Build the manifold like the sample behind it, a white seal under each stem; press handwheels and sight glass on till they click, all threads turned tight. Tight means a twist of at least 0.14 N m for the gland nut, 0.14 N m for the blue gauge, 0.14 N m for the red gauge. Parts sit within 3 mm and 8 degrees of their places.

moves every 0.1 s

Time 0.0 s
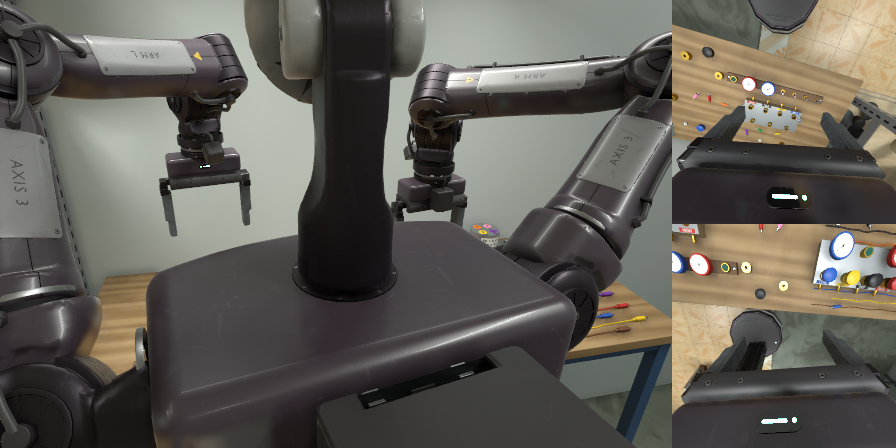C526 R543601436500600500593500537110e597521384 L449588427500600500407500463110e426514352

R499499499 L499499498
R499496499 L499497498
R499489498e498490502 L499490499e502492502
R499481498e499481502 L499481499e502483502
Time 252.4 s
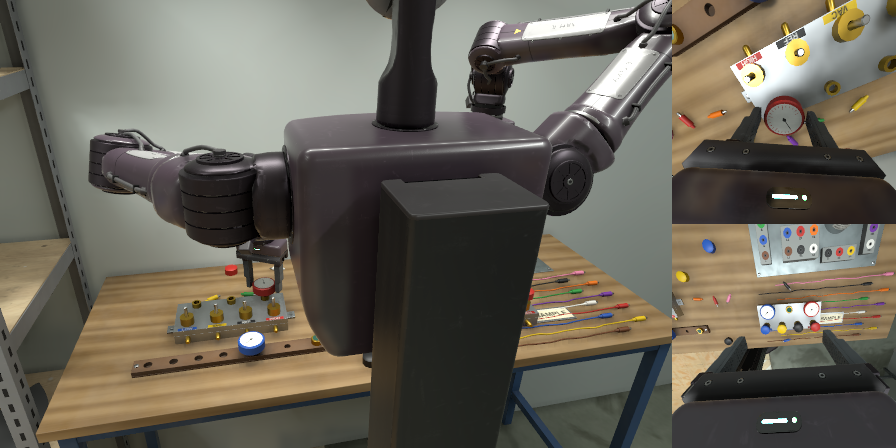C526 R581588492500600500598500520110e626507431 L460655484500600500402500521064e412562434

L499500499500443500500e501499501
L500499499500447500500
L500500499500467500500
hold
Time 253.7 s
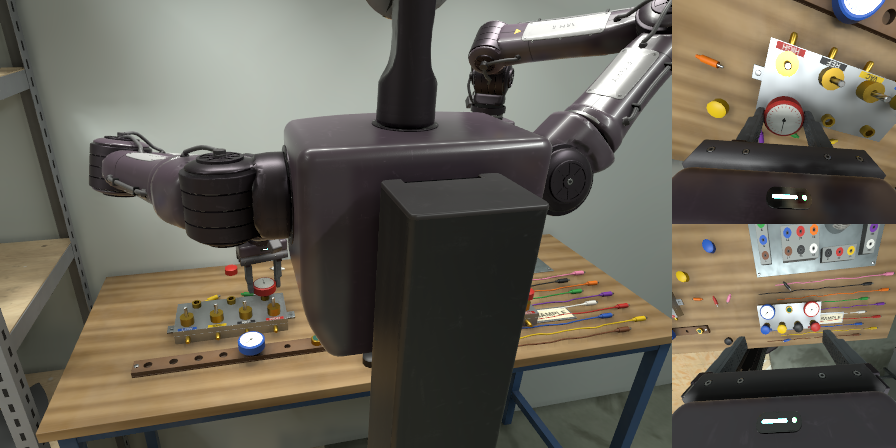C526 R581588492500600500598500520110e626507431 L460655484500600500407500462055e412563434

L500500499500536500500
L500500499500552500500e503490504
L500500499500556500500
L500500499500557500500
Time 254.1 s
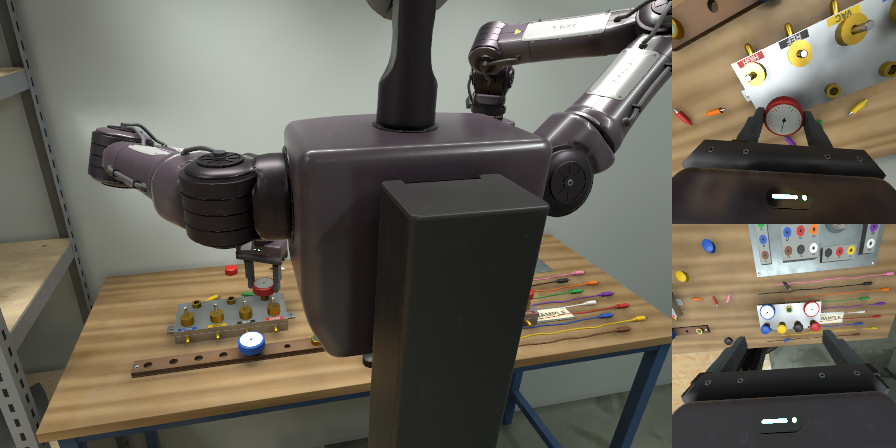C526 R581588492500600500598500520110e626507431 L460655484500600500407500537055e412559434

L500500499500557500500e502489504
L500500499500557500500
L500500499500557500500
L500500499500557500500e506488505
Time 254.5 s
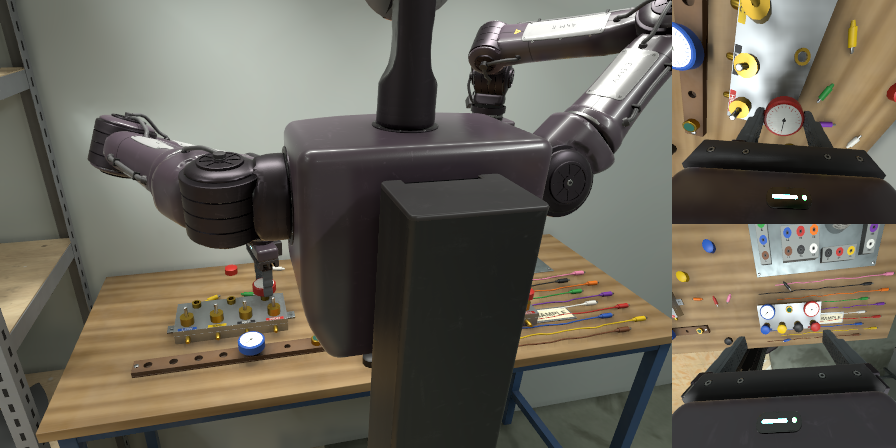C526 R581588492500600500598500520110e626507431 L460655484500600500469500595055e413555435

L500500499500557500500
L500500499500557500500
L500500499500557500500
L500500499500557500500e508487505
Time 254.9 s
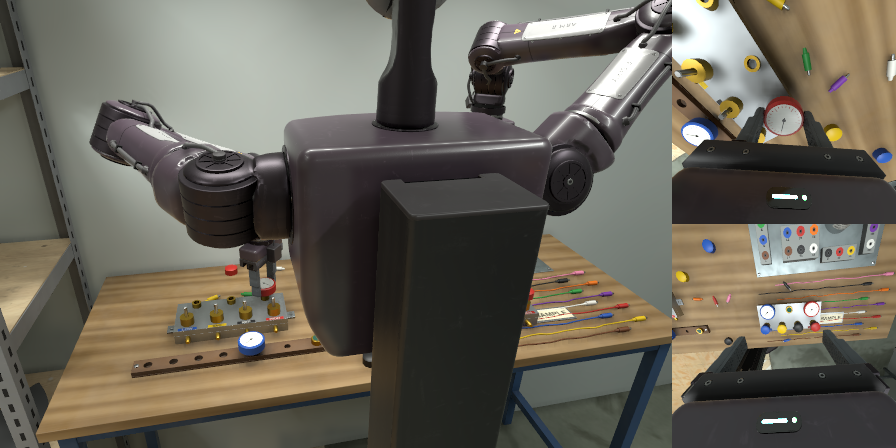C526 R581588492500600500598500520110e626507431 L460655484500600500553500585055e415550437

L500500499500557500500
L500500499500557500500
L500500499501557500500e503497502
L500500499501557500500e502502502
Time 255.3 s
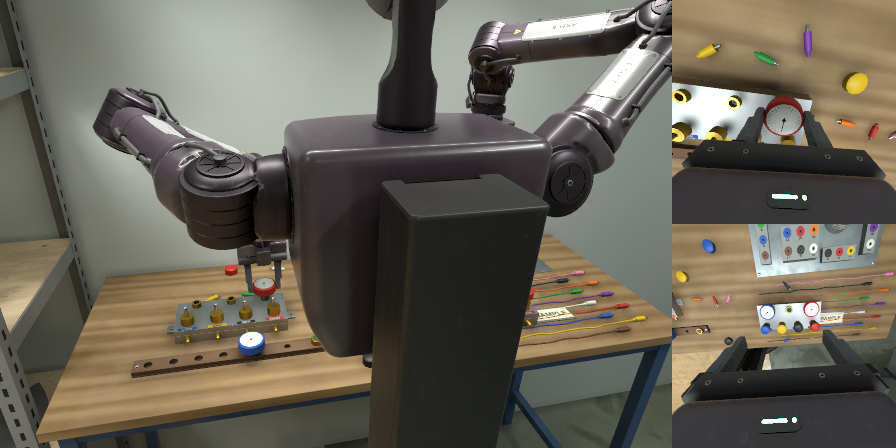C526 R581588492500600500598500520110e626507431 L460655484500600500599500514055e417545438

L500500499500557500500e502500502
L500500499500557500500e500503501
L500500499500557500500
L500500499500557500500e501501501
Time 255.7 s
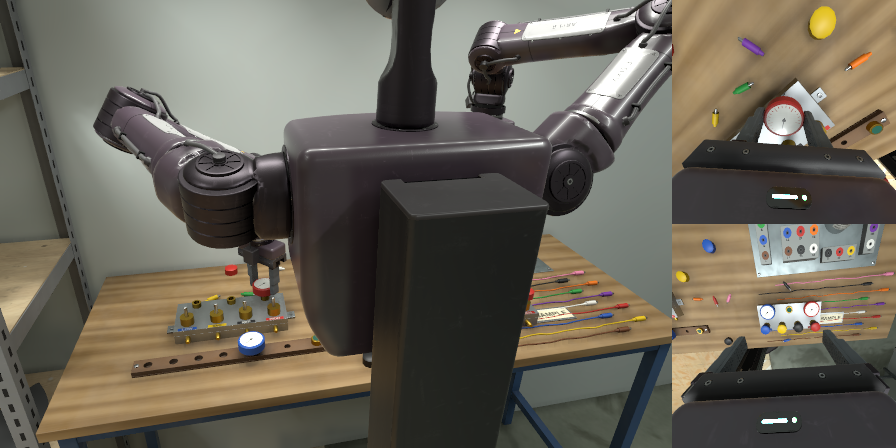C526 R581588492500600500598500520110e626507431 L460656484500600500574500433055e417545438

L500500499501557500500
L500500499501557500500e501501501
L500500499501557500500e500504501
L500499499501544500500e497507499
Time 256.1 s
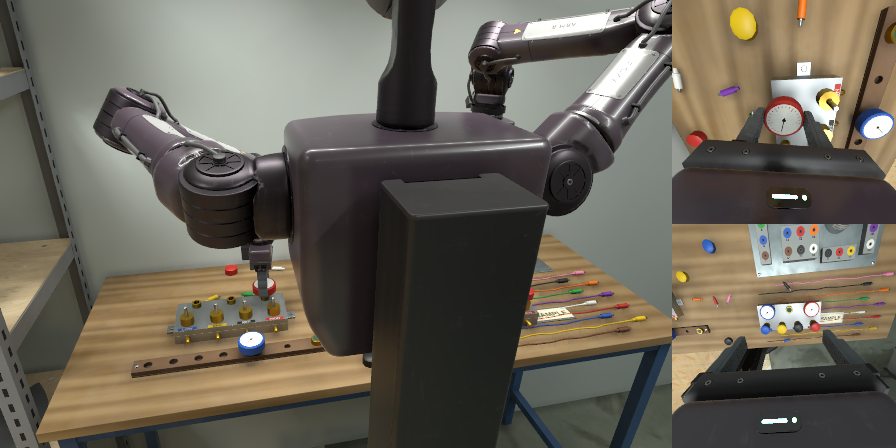C526 R581588492500600500598500520110e626507431 L460656484500600500499500400055e417545438

L500499499501521500500
hold
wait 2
L500499499501500500510
L500499499501500500509
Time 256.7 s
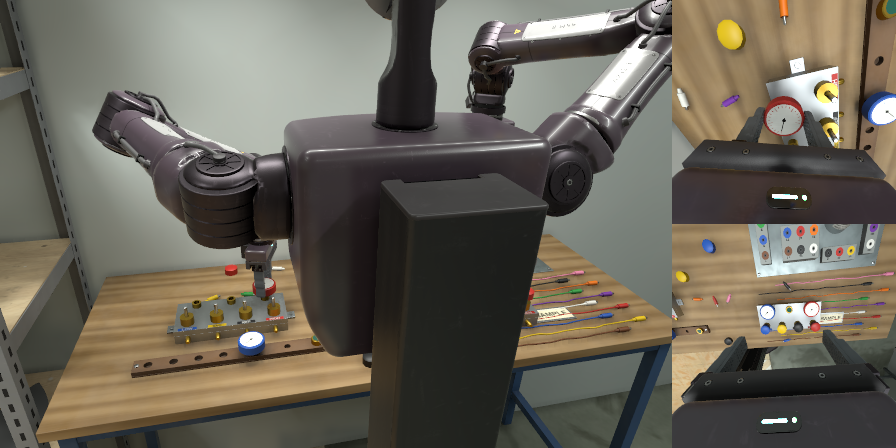C526 R581588492500600500598500520110e626507431 L460656484500600500489500401055e417546438

hold
hold
hold
L499500499
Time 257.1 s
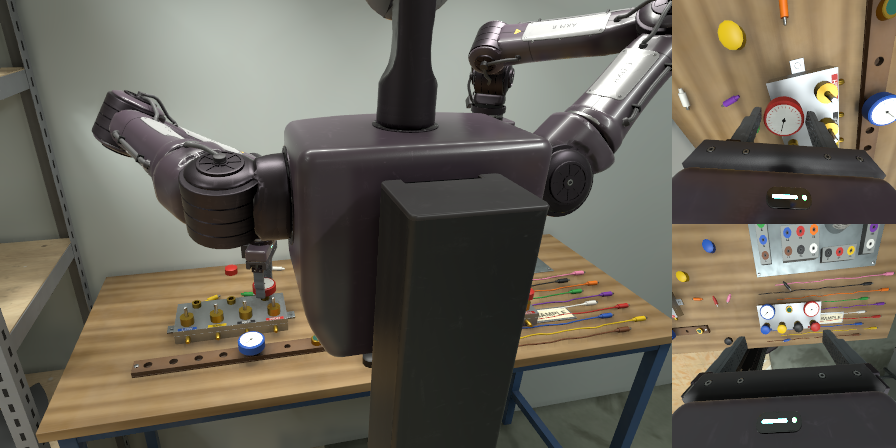C526 R581588492500600500598500520110e626507431 L460655484500600501489501401064e417546438

L499500499500487500500
L499500499500464500500
L500499499500448500500
L500500499500443500500
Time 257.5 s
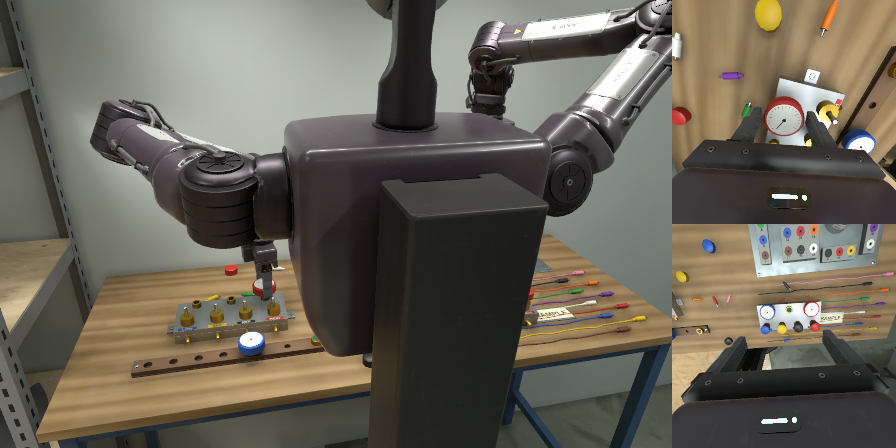C526 R581588492500600500598500520110e626507431 L460655484500600500545500411064e415549437

L500500499500443500500
L499499499500443500500
L499499499500443499500e498509498
L500500499500443500500
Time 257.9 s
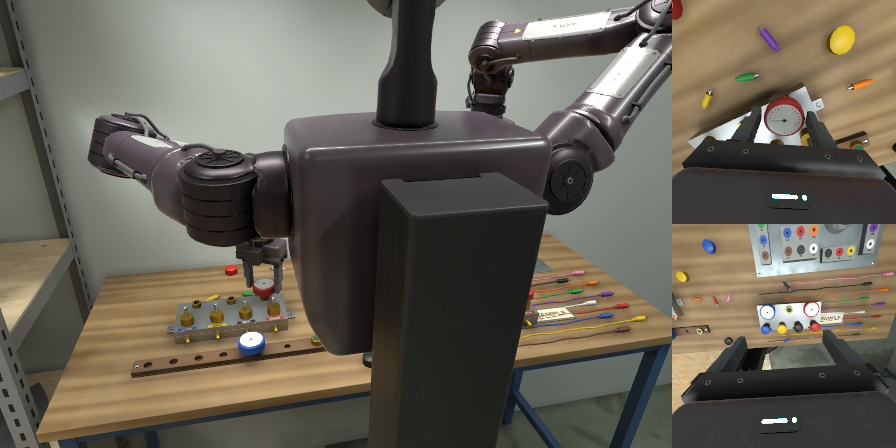C526 R581588492500600500598500520110e626507431 L460655484500600500597500478064e413555435

L500500498500443500500
L500500498500443500500
L500499499500443500500
L500499499500444500500e501508501
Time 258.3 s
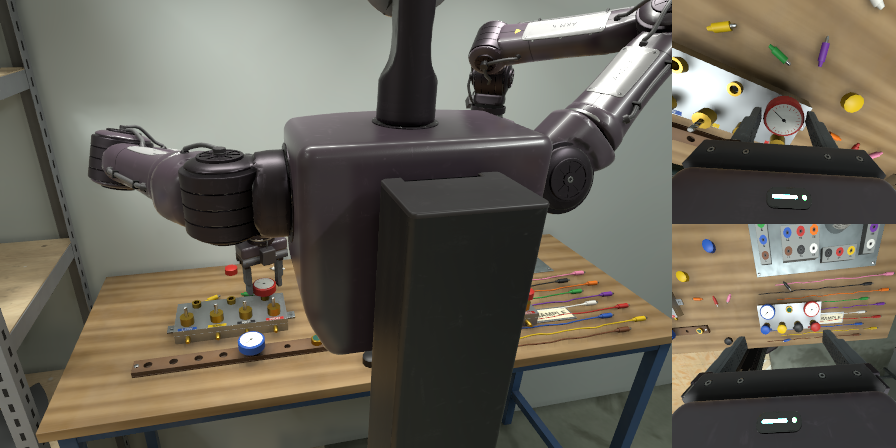C526 R581588492500600500598500520110e627507432 L460656484500600500580500560064e412560434

L500499499500444500500
L499499499500443500500e500501500
L499500499500443500500
L500499499500443500500e502502502
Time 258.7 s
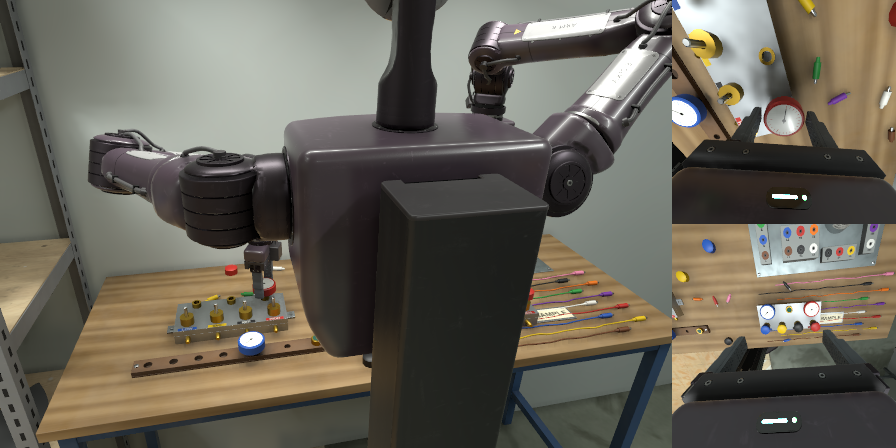C526 R581588492500600500598500520110e626507431 L460656484500600500506500600064e412562434

L500499499500443500500e501497501
L500500499500443500500
L500500499500443500500e502501502
L500499499500443500500e501498501
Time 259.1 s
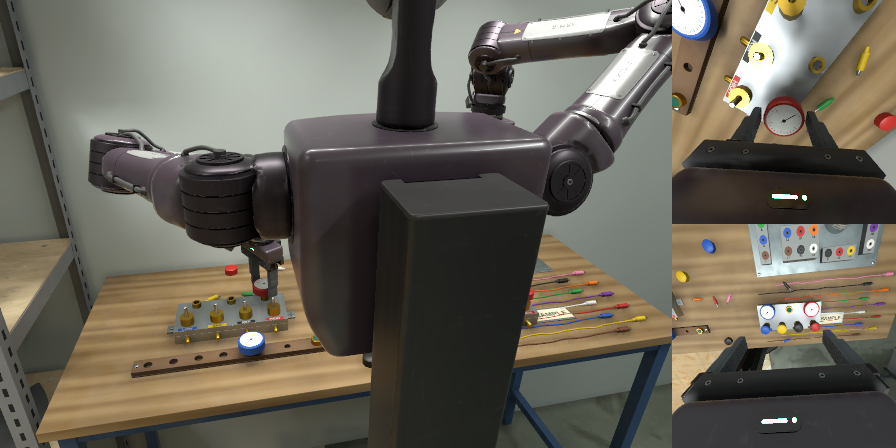C526 R581588492500600500598500520110e626507431 L460656484500600500427500568064e412562434

L500499499500443500500e501500501
L500500499500443500500e501498501
L500499499500443500500
L500499499500443499500
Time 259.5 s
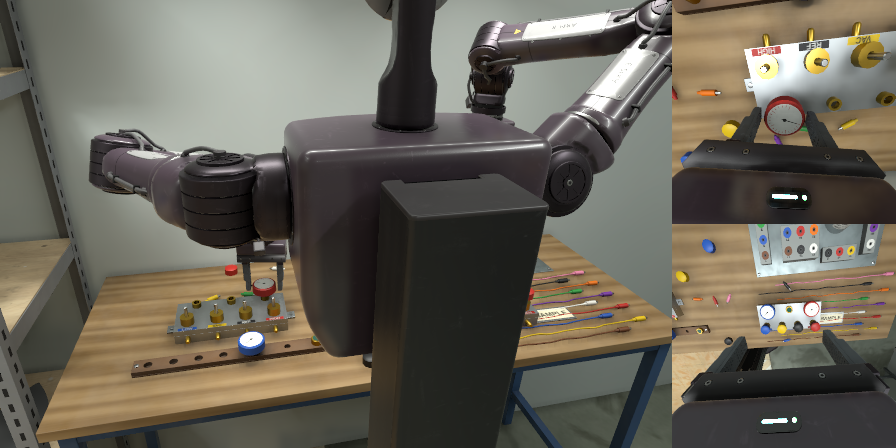C526 R581588492500600500598500520110e626507431 L460655484500600500401500488064e412562434

L499500499500456499487e499506498
L499500499500479500500
hold
hold
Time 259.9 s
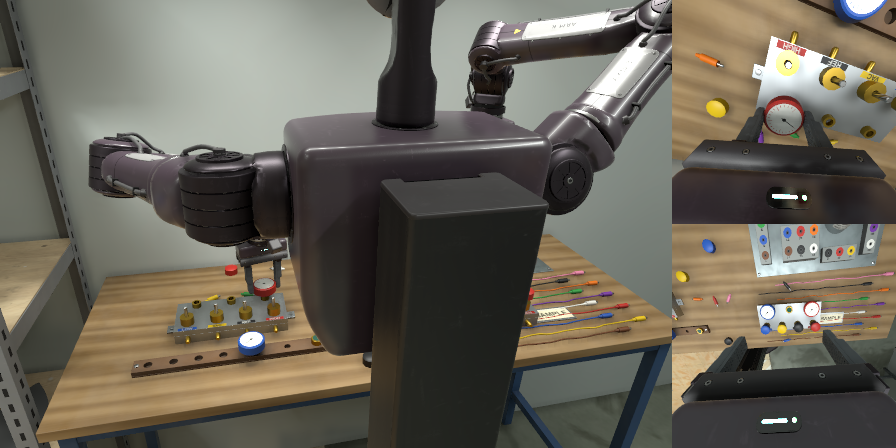C526 R581588492500600500598500520110e626507431 L460656484500600500409500459054e412563433

hold
hold
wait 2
L500499498500523500500
L500499498500547500500
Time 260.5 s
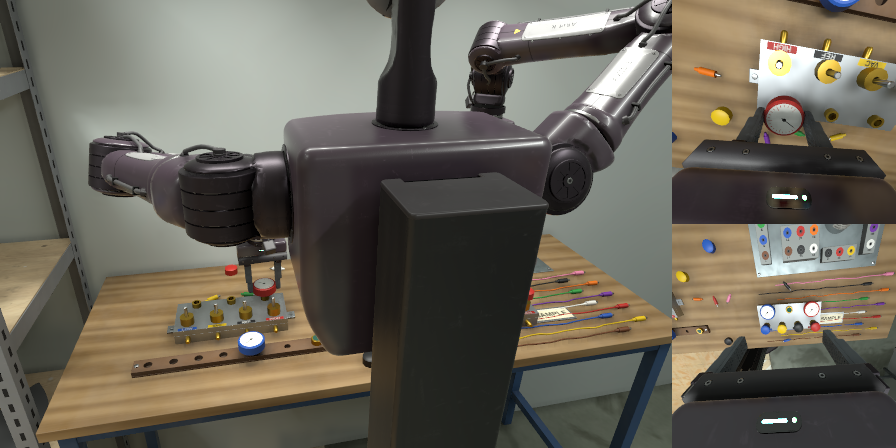C526 R581588492500600500598500520110e626507431 L460656484500600500401500483054e412563433

L500499498500555500500e503490504
L500499498500555500500
L500499498500555500500
L500499498500555500500
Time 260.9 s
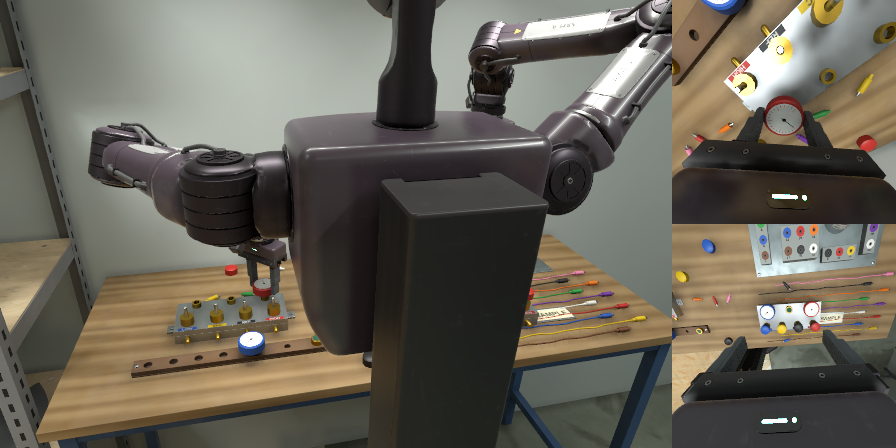C526 R581588492500600500598500520110e626507431 L460656484500600500422500562054e412559434

L499499498501555500500e503489503
L499499499501555500500
L499499499500555501500
L499499499501554501500e506488505
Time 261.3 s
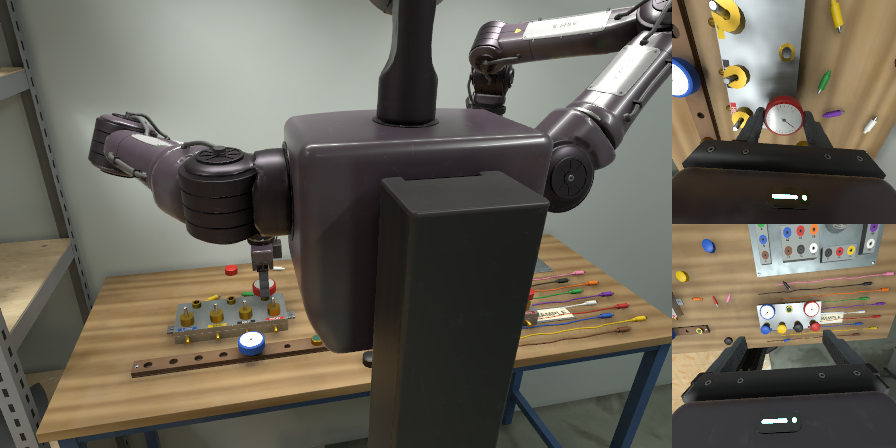C526 R581588492500600500598500520110e627506432 L460656484500600500494500600054e413555436

L499499499501555500500
L499499499501555500500
L499499499501555500500
L499499499501555500500e508487505
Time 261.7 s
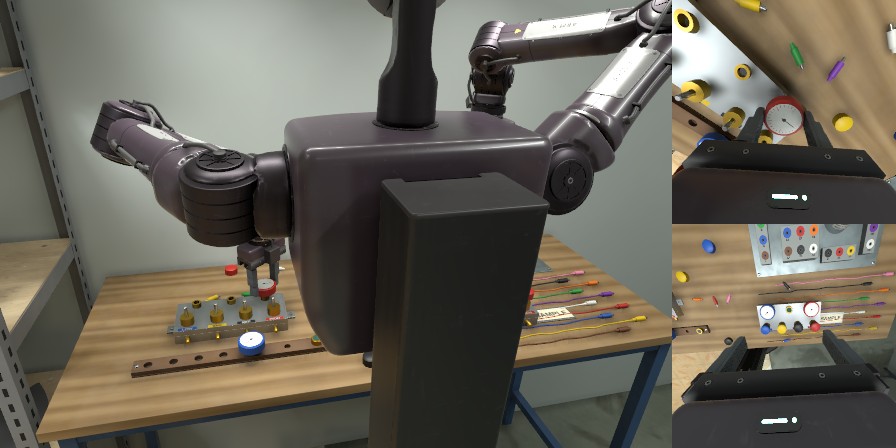C526 R581588492500600500598500520110e626507431 L460656484500600500571500571054e415550437

L499499500501555500500
L499499500501554500500
L499499500501554500500e503497502
L500499500501555500500e499504500
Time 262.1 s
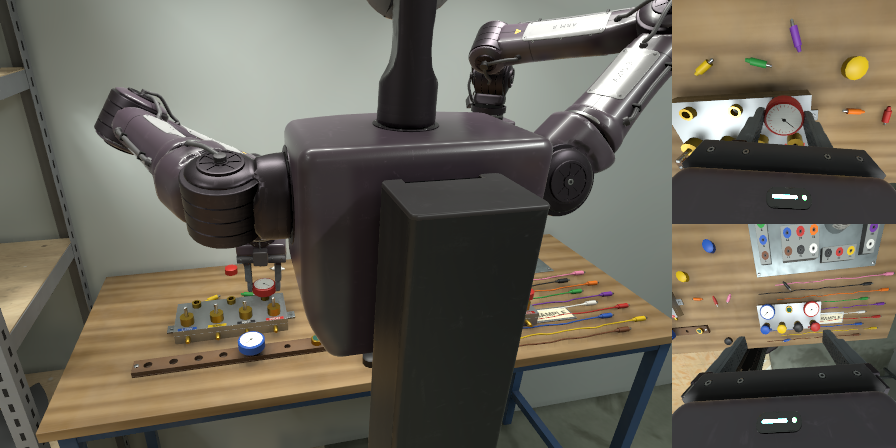C526 R581588492500600500598500520110e626507431 L460656484500600499600500495054e418545438

L500499500501555500500
L500499500501555499500e500500500
L500499500501555499500
L500499500501555500500e498503499
